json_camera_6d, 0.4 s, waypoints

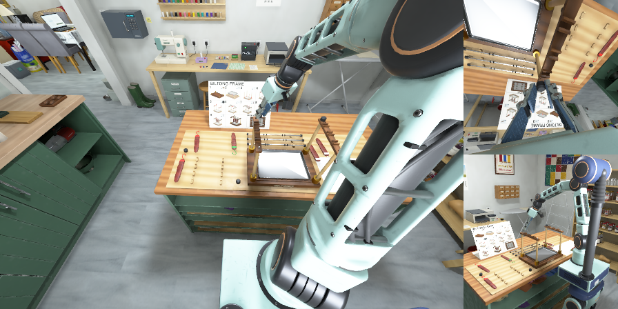R 131 -181 671, -20 31 93, -88 36 -31, 23. Base. Camera 717, 0 -65 -76
{"arm": {"position": [0.131, -0.181, 0.671], "rotation": [0.426, 0.883, -0.199, -0.882, 0.356, -0.309], "gripper": 0.023}, "base": [0.000, 0.000, 0.000]}

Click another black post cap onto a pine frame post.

{"arm": {"position": [0.127, -0.185, 0.680], "rotation": [0.426, 0.883, -0.198, -0.882, 0.356, -0.308], "gripper": 0.000}, "base": [0.000, 0.000, 0.000]}
